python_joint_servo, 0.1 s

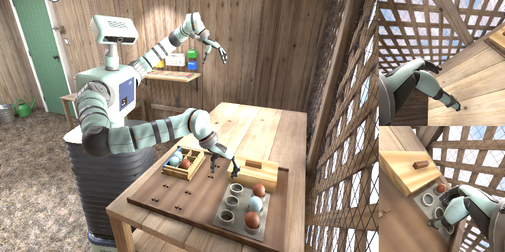R joints 52 72 -36 93 82 -81 62, 599 -374 101, -4 -4 -100, 99 -13 -3, 53, tips 13 6 104, 18 72 105, 3 72 106. L joints 127 56 -79 91 123 -105 96, 544 110 387, 0 1 -100, -100 0 0, 81, tips 13 10 103, 18 -89 104, 3 -90 105. Torso joints 238. Base. Camera 580 -972 550, -14 90 -42, 99 14 -2
right.servo_j([0.910, 1.252, -0.626, 1.621, 1.425, -1.420, 1.075])
right.gripper.move(0.053)
right.move_thumb(0.013, 0.006, 0.104)
right.move_index(0.018, 0.072, 0.105)
right.move_middle(0.003, 0.072, 0.106)
left.servo_j([2.221, 0.984, -1.372, 1.595, 2.144, -1.836, 1.683])
left.gripper.move(0.081)
left.move_thumb(0.013, 0.010, 0.103)
left.move_index(0.018, -0.089, 0.104)
left.move_middle(0.003, -0.090, 0.105)
torso.move(0.238)
base.move(0.000, 0.000, 0.000)

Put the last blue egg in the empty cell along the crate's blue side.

right.servo_j([1.045, 1.118, -0.677, 1.333, 1.316, -1.488, 1.185])
right.move_index(0.018, 0.072, 0.106)
left.servo_j([2.221, 0.983, -1.372, 1.594, 2.145, -1.837, 1.683])
